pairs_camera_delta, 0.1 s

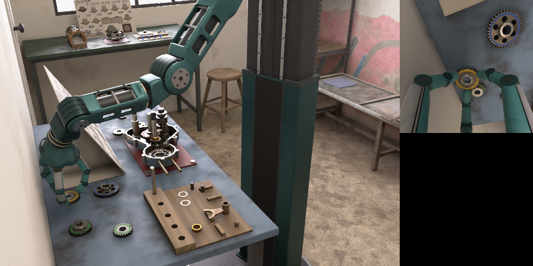R -342 155 1054, 3 90 43, 92 14 -36, 43, tips 0 -26 150, 27 16 152, -27 16 151. Base. Camera 1451, -3 -90 -43

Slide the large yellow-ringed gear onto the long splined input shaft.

position x=+0 y=-2 z=-1 grip=-15 thumb thumb_x=+0 thumb_y=+15 thumb_z=-6 index index_x=-27 index_y=-16 index_z=-14 middle middle_x=+26 middle_y=-15 middle_z=-14 | base forward=+0 left=+0 turn_left=+0.0
